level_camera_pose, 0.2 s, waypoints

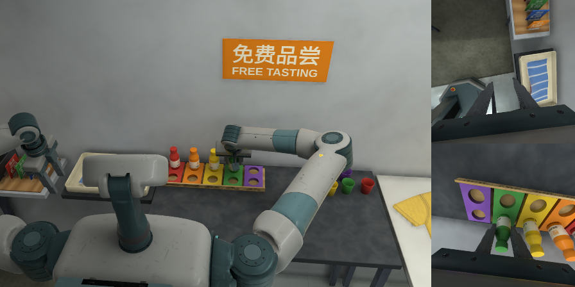R 60 1014 1127, 4 87 50, -100 0 9, 39. L -537 887 896, 2 98 18, 10 -18 98, 59. Base. Camera 1076, -1 63 77, 100 1 0
R515753532504587550400500509039 L366722474502598518510482598059 B500500500

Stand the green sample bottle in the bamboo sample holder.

R515753532504586550400500509060
